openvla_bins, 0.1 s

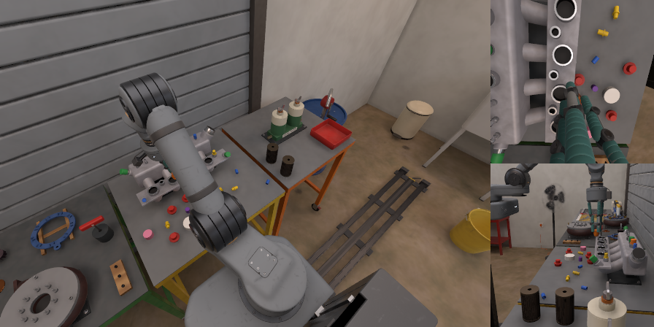R -283 28 885, 9 55 83, 99 1 -11, 27. Base. Camera 1716, 0 -65 -76

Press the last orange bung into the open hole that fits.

119 113 133 129 116 114 2 128 128 128
